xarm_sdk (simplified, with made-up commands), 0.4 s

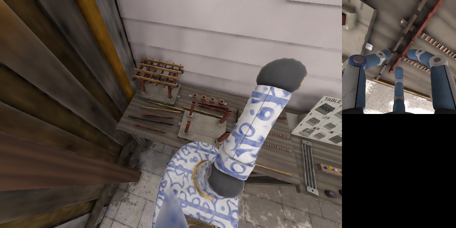R 451 -207 113, -1 0 -100, 0 -100 0, 37, tips 0 -26 147, 23 14 147, -23 13 146. Base. Camera 4 170 824, 47 14 -87, 29 -96 0
arm.set_servo_cartesian([450.7, -207.0, 112.5, -179.8, 0.7, -0.3])
arm.set_gripper_position(222)
arm.move_thumb(0.0, -26.5, 146.7)
arm.move_index(23.2, 13.5, 147.2)
arm.move_middle(-22.7, 13.2, 146.3)
base.move(0.0, 0.0, 0.0)

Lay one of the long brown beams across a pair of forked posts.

arm.set_servo_cartesian([452.7, -209.4, 65.8, -180.0, 0.1, -0.3])
arm.set_gripper_position(224)
arm.move_thumb(0.0, -26.6, 146.7)
arm.move_index(23.4, 13.4, 147.1)
arm.move_middle(-22.8, 13.3, 146.3)
base.move(0.0, -0.1, 0.0)
